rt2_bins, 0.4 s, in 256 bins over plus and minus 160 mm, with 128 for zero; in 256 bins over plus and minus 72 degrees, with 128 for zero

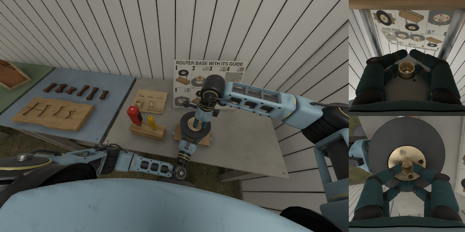R 409 -59 169, 0 0 -100, 99 -16 0, 16, tips 18 -15 131, 19 17 131, -19 5 127, -19 -7 128. L 408 -40 110, 97 -21 11, 21 98 0, 3, tips 18 12 127, 19 -7 126, -19 -24 131, -19 23 131. Base. Head 10 57. Camera 122 12 651, 53 10 -84, 17 -98 0

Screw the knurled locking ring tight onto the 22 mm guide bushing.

0 120 136 128 128 128 46 251 128 128 128 128 128 128 128 128 128 128 128 128 128 128 128 128 128 128 247 128 128 128 128 128 128 128 128 128 128 128 128 128 128 128 128 128
